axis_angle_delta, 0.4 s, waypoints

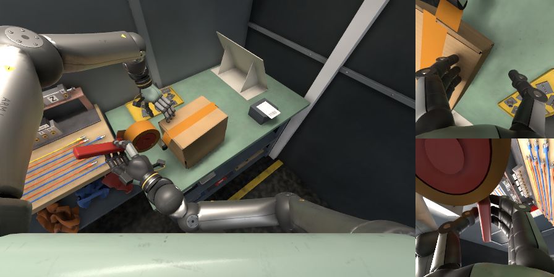R 392 285 309, 63 77 8, -39 40 -83, 15, tips 0 -18 144, 23 15 147, 0 16 147, -23 16 146. L 636 214 197, -19 -21 -96, 36 90 -26, 92, tips 0 56 145, 23 -54 147, 0 -54 147, -23 -54 147. Base. Head 0 55. Camera 125 1 749, 57 0 -82, 0 -100 0

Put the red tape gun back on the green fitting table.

right position: 0.0 -0.1 0.0; rotation: -0.79 -0.61 0.06 0.4; gripper: 0.1; thumb: 0.0 3.0 -1.6; index: 0.0 -1.8 -0.8; middle: 0.0 -2.0 -0.9; ring: 0.0 -2.2 -1.1
left position: -0.2 0.1 -0.7; rotation: 0.99 0.15 0.05 2.2; gripper: 9.1; thumb: 0.0 0.0 0.0; middle: 0.0 -0.1 0.0; ring: 0.0 1.7 0.2
base: 0.0 0.0 0.0
head: 0.2 0.3
